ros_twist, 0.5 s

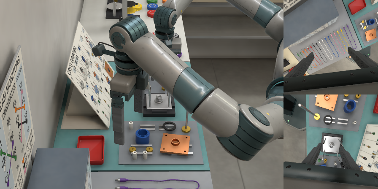R 548 -50 958, 0 0 -100, 95 32 0, 67. L 452 561 1211, 0 0 -100, 0 -100 0, 128. Base. Camera 105 1450 1979, 27 -77 -58, -94 -34 1

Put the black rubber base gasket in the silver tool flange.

right_twist: {linear: {x: -0.050, y: 0.071, z: -0.057}, angular: {x: 0.00, y: 0.01, z: -0.71}}
right_gripper: {position: 0.067}
left_twist: {linear: {x: 0.000, y: 0.000, z: 0.000}, angular: {x: 0.00, y: 0.00, z: 0.00}}
left_gripper: {position: 0.128}
cmd_vel: {linear: {x: 0.000, y: 0.000}, angular: {z: 0.000}}
